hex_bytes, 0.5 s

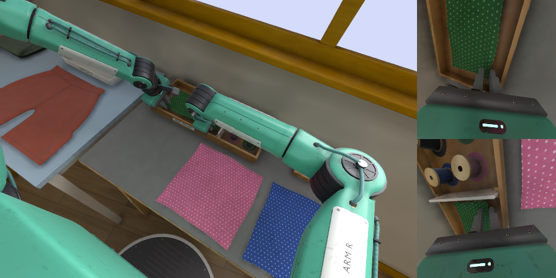R 46 575 450, 19 93 32, -48 38 -79, 14. L -138 578 556, 19 93 31, -49 37 -79, 14. Base. Camera 609, 5 83 56, 100 -6 0

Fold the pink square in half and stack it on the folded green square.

98690451D7588067FDE037D584B5C77A97FE7FFE02800800800
